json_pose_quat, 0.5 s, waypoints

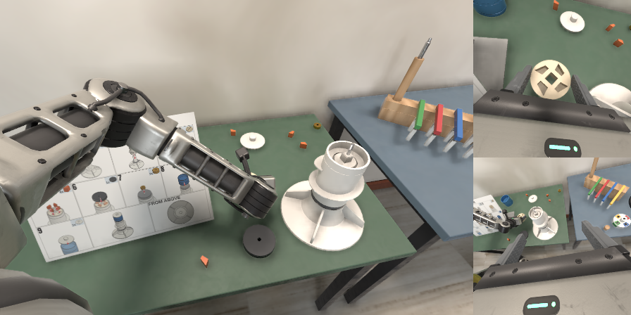R 420 -291 490, 59 49 -64, 64 -77 0, 110. L 508 171 76, 67 35 -66, 46 -89 0, 76. Base. Head 23 45. Camera 115 32 584, 65 28 -71, 40 -92 0
{"right": {"position": [0.420, -0.291, 0.490], "rotation": [0.143, -0.853, -0.309, -0.397], "gripper": 0.110}, "left": {"position": [0.508, 0.171, 0.076], "rotation": [0.098, -0.885, -0.216, -0.401], "gripper": 0.076}, "base": [0.000, 0.000, 0.000], "head": [0.407, 0.785]}

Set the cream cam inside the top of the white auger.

{"right": {"position": [0.420, -0.292, 0.491]}, "left": {"position": [0.503, 0.075, 0.258], "rotation": [-0.025, -0.909, 0.055, -0.411], "gripper": 0.074}}
